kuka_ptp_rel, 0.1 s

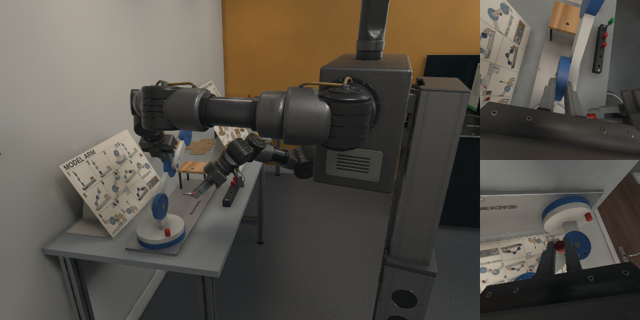R joints 26 7 -38 104 -40 -66 57, 554 29 145, 60 44 -66, -54 84 7, 16. L joints 91 10 -101 59 -49 22 -111, 682 4 243, 12 -55 -82, -98 -21 0, 16. Torso joints 826. Base. Camera -6 895 679, 38 -84 -38, -91 -41 -2

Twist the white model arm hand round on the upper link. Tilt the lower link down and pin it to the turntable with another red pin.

R: PTP_REL {A1 -0.45, A2 -2.55, A3 1.00, A4 -2.41, A5 3.48, A6 0.46, A7 2.39}
R: GRIP(0.5)
L: PTP_REL {A1 0.00, A2 -0.14, A3 -0.05, A4 -0.18, A5 -0.01, A6 0.06, A7 -0.02}
L: GRIP(0.0)
